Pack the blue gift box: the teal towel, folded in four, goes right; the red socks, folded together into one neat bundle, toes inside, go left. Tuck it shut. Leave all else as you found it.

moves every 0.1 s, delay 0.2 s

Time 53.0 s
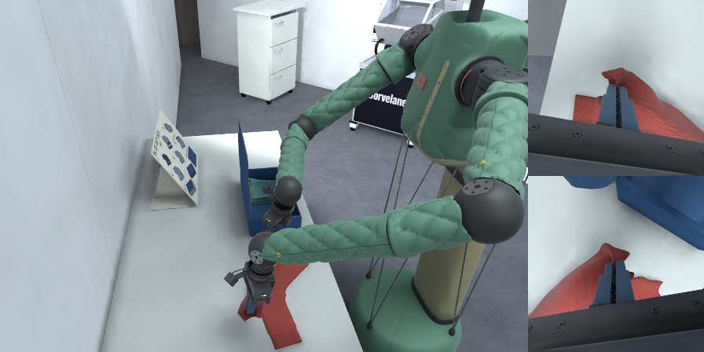C533 R506732513477596519563500578003e543687627 L490732433480598494472500596003e604612396

R535528495e516518492 L535527493
R532523495e514515491 L532523495
R529521495e513513491 L529521496
R523516496e510510491 L523516497
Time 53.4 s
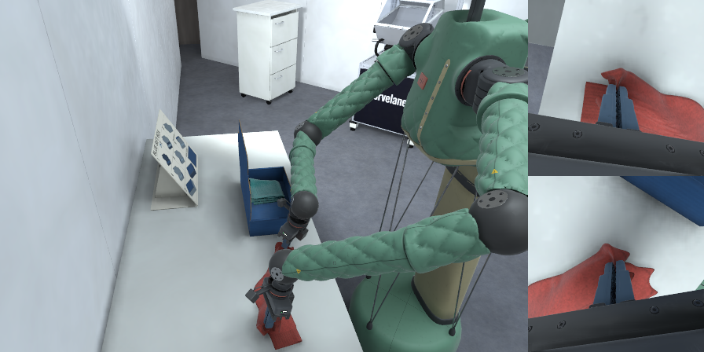C533 R520745511477595519563500578003e549694626 L504744430480598494472500596003e611616393

R517511498500500499533e507507493 L517511498500500500533
R509506500 L509506499
R503502501
R501500501 L501499502
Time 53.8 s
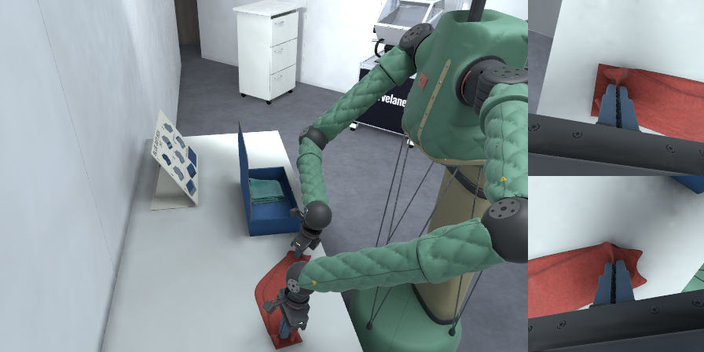C533 R528751509477596519563500578003e552697625 L512751429480598494472500596009e614618392

hold
hold
hold
hold
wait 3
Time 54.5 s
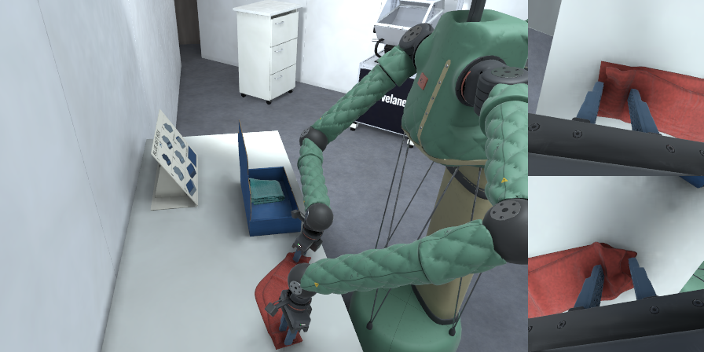C533 R529752509478596519563500578036e552697625 L513752429480598494472500596036e615618392

L500499501
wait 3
R503488499 L504488502
R505476497499500500494 L505476504500501499524
R505457498e491489493 L503465511500506498500e499487499
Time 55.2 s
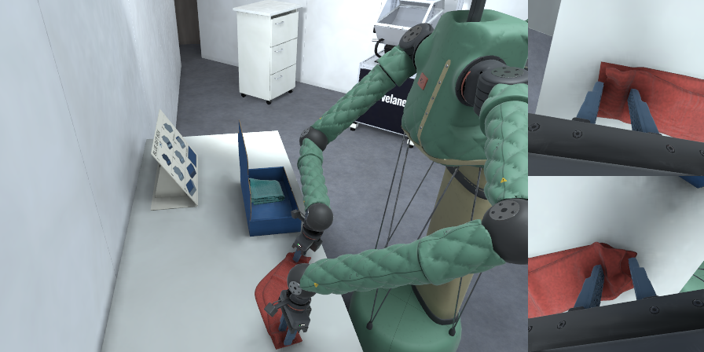C533 R529752509478596519563500578036e552697625 L513752429480598494472500596036e614618392

R503445503500498500500e486483496 L499463520500512496500
R502440511499489497500e481479507 L494471533500514494500
R504447522498480493500e477476522 L491485543499514494500
R505457536498476491500e465457542 L489495549499515494500
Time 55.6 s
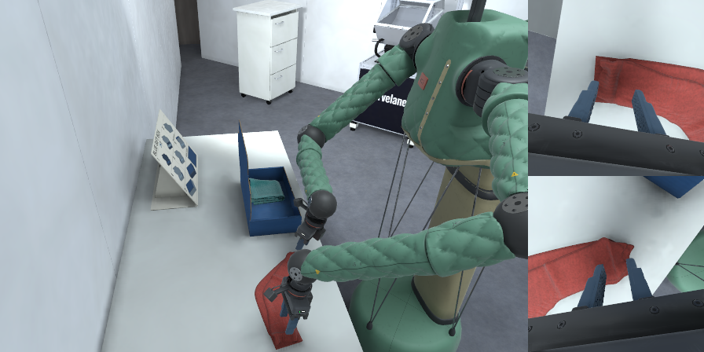C533 R530733508477596517560500580030e547691627 L513738435483598496483501599060e614611391

R507467549498474490500e462447556 L489499551500515494500
R509479557498474490500e478460563 L490501550500514495500
R512486559498474490500e494478565 L491502549500514495500
R512488556498475490500e502485561 L492500545500514495500
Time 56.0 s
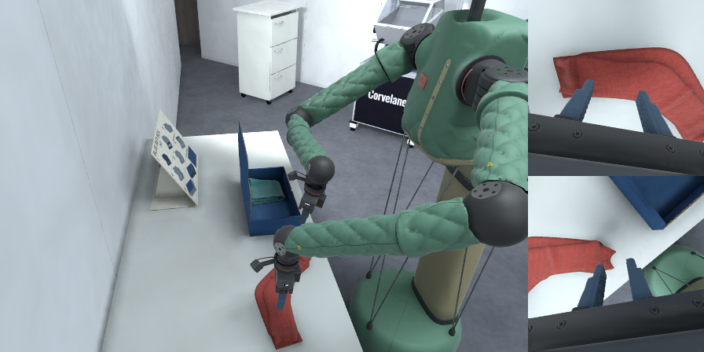C533 R532716524485599507529498596030e535674650 L508737455491600499505502600060e599612399

R511490550498478491500e504486553 L493500539500512495500
R508493539499483493500 L494500531501509496500
R506495528499488495500 L496500523500507498500
R504497515500493497500 L499500511500504499500
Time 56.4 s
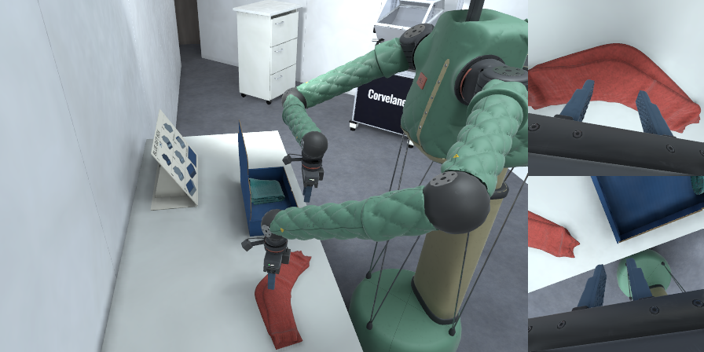C533 R537712547496600500494499600030e536668673 L504738473498600499523501597060e587613407

L501499504
hold
hold
R500499502 L502514500
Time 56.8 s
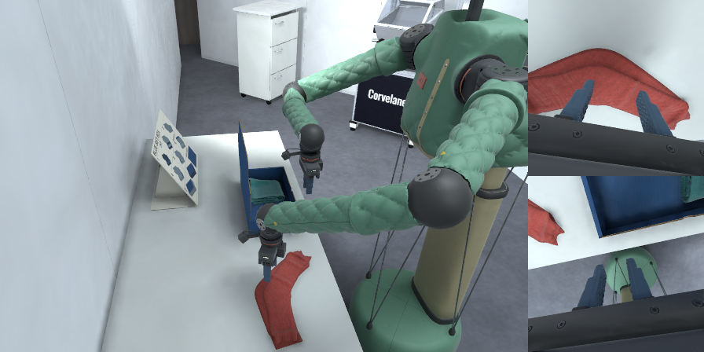C533 R538711552500600500486500599030e537667677 L503738477500600500528500596060e585613408

L503528500500501500500
L503531500e488520512
R501499501 L501524500
L500515500
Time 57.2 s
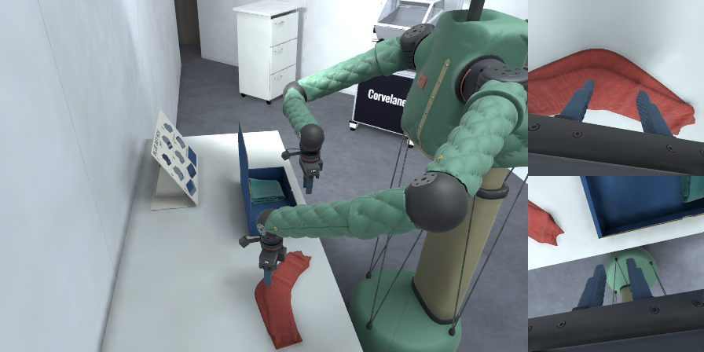C533 R538711552500600500486500599030e537667677 L504746477500600500529500596060e583618410

L501509501500500501488
L501503501
L501501501499500500490
L501502501499500500490
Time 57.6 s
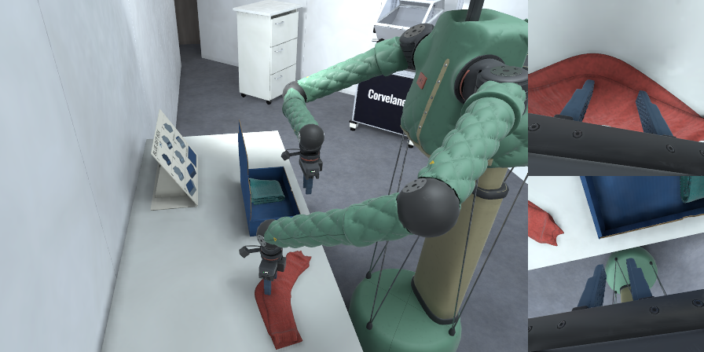C533 R538711552500600500486500599030e537667677 L504753476500600500529500596051e582621411

L501502500500500500490
L502502500500500500490
L503502500500500500490
L503501500500500500490
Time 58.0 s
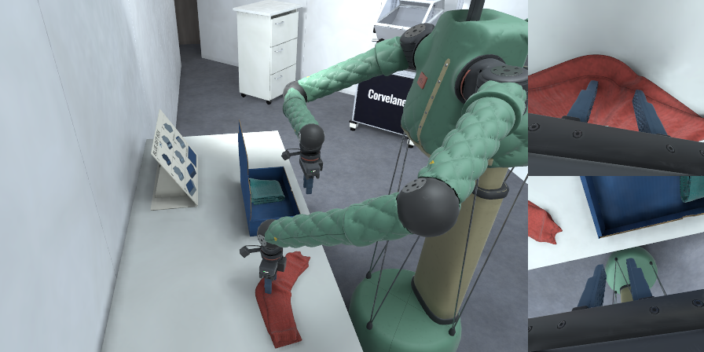C533 R538711552500600500486500599030e537667677 L504753476500600500529500596039e582621412

L502501500500500500490
L502500500500500500490
L502500501500500500490
L501500501500500500490
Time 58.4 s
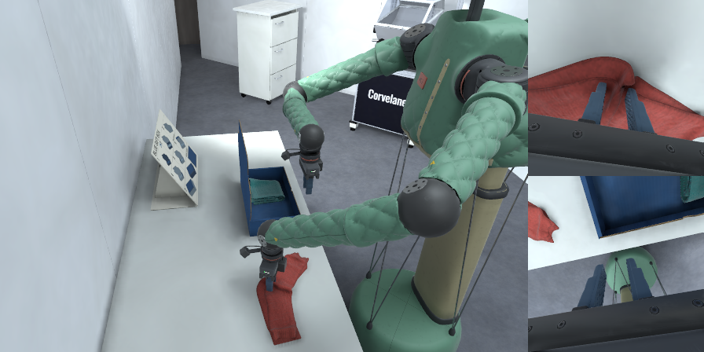C533 R538711552500600500486500599030e537667677 L504753476500600500529500596020e582621411

L501499501500500500491
L502499501499500500495
L502497501499500500495
L501492501
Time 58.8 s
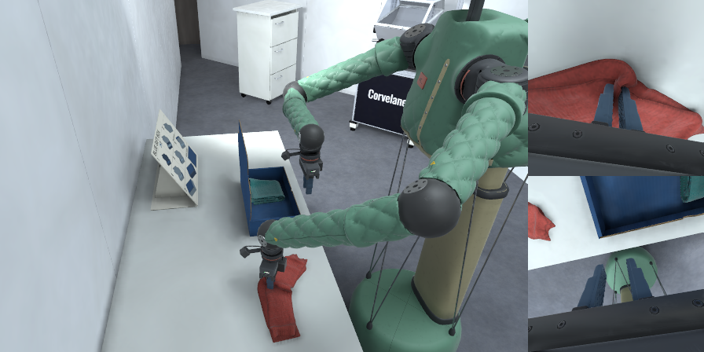C533 R538711552500600500486500599030e537667677 L504753476500600500529500596010e582621411

L500486501
L500481501e496493502
L501481501
L501487501
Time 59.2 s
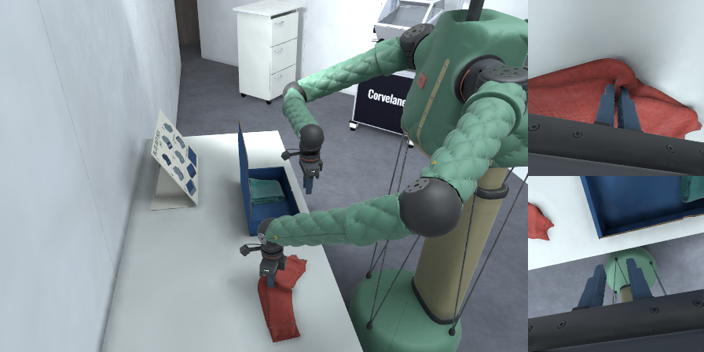C533 R538711552500600500486500599030e537667677 L504749476500600500529500596007e583618410

hold
hold
hold
hold
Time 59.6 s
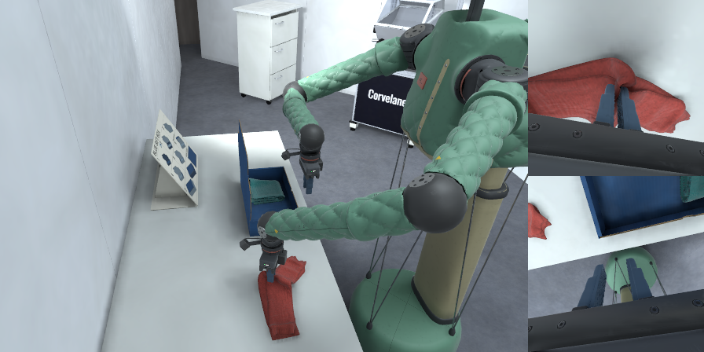C533 R538711552500600500486500599030e537667677 L504745476500600500529501596007e583617410

R497494515498495501500 L501486501
R492488531496489502500 L501472501
R486482548495483504500 L502457499500498502500e507483493
R484479557494479505500 L505451496500495504500e516480487
R482476563493476505500 L508449488501491508500e528482480
